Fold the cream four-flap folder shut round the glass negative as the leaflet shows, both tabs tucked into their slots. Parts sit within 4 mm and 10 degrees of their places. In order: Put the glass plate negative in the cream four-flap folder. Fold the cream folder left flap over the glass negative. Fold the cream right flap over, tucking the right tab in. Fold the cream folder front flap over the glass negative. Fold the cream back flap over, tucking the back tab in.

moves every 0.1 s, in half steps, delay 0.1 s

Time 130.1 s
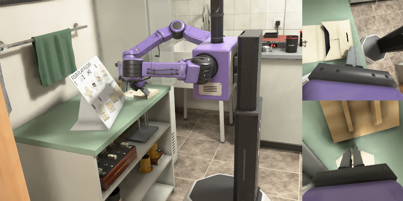C520 R447656708476596514551500586012e533571723 L484651672545579542568501426000e475586570

R498504501
R494494502
R491484504499496498489
R484474508495480491500
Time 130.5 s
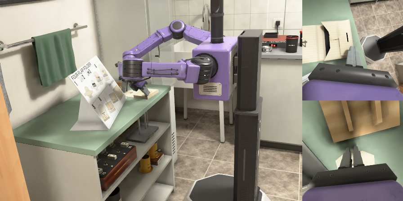C520 R446655708476596514550500586003e533571722 L484651672545578542568501426000e475586570

R480472510490460485500
R479480508491438486500
R482492505494422496500
R485498501495412504500
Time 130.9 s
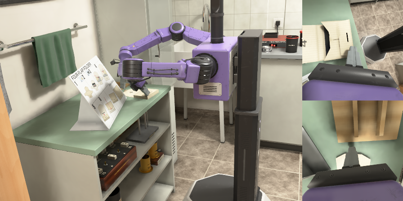C520 R443651709480598503521501598000e533575724 L484651672545578542568501426000e475586570

R488500502497408508500
R490500502497406510500
R490502502497406510500
R492502501497406510500
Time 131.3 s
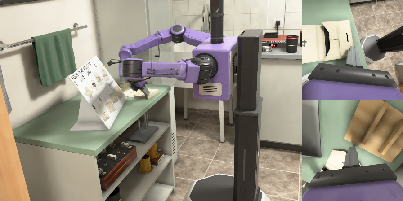C520 R442651709477597489467503594000e534579729 L484651672545579542568501426000e475586570

R492502501497406510500
R494502500497406510500
R494502500497412510500
R496502500498438505500
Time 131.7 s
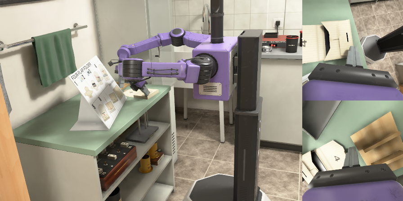C520 R441651709482595476422501562000e533585730 L484651672545579542568501426000e475586570

R496502501499468503500
hold
R498502501
hold
